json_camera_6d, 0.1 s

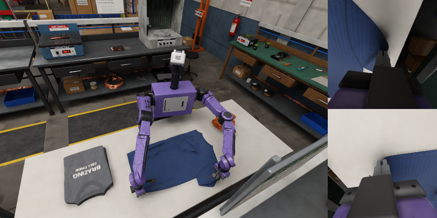R -154 526 973, -6 74 67, -42 -63 65, 4. L 364 465 1062, -7 74 67, 42 63 -65, 2. Base. Camera 1909, 7 -74 -67
{"right": {"position": [-0.154, 0.526, 0.973], "rotation": [-0.903, 0.243, -0.354, -0.425, -0.628, 0.652], "gripper": 0.004}, "left": {"position": [0.364, 0.465, 1.062], "rotation": [0.904, -0.238, 0.357, 0.423, 0.630, -0.652], "gripper": 0.002}, "base": [0.000, 0.000, 0.000]}

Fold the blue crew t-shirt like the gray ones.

{"right": {"position": [-0.156, 0.519, 0.973], "rotation": [-0.903, 0.240, -0.357, -0.427, -0.601, 0.676], "gripper": 0.000}, "left": {"position": [0.358, 0.437, 1.061], "rotation": [0.900, -0.245, 0.360, 0.432, 0.608, -0.666], "gripper": 0.000}, "base": [0.000, 0.000, 0.000]}
